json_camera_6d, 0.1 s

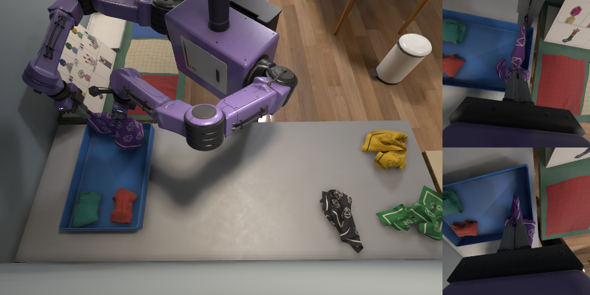R -512 -127 886, 12 42 90, 2 -91 42, 6. L -386 -127 886, -46 36 81, 2 -91 42, 3. Base. Camera 1757, -1 -42 -91
{"right": {"position": [-0.512, -0.127, 0.886], "rotation": [-0.993, 0.034, 0.112, 0.016, -0.908, 0.420], "gripper": 0.006}, "left": {"position": [-0.386, -0.127, 0.886], "rotation": [-0.888, -0.207, -0.411, 0.019, -0.909, 0.417], "gripper": 0.003}, "base": [0.000, 0.000, 0.000]}

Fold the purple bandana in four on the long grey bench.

{"right": {"position": [-0.512, -0.127, 0.886], "rotation": [-0.993, 0.033, 0.113, 0.017, -0.908, 0.419], "gripper": 0.001}, "left": {"position": [-0.386, -0.127, 0.886], "rotation": [-0.888, -0.207, -0.412, 0.018, -0.908, 0.418], "gripper": 0.002}, "base": [0.000, 0.000, 0.000]}
